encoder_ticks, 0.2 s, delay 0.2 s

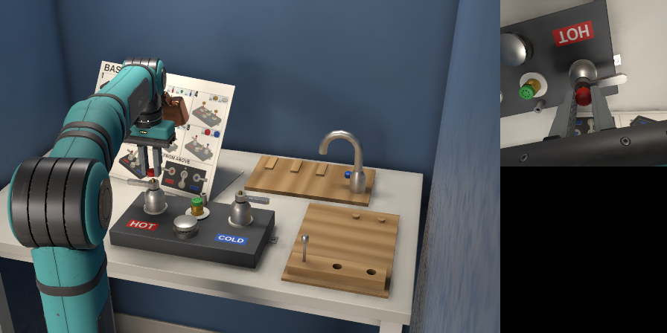R joints -15 -4 102 0 82 13, 594 145 144, 0 0 -100, -3 100 0, 20. Camera -547 -460 837, 84 27 -47, 31 -95 0
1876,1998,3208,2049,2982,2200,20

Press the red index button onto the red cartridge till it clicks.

1877,2000,3228,2049,2959,2199,0
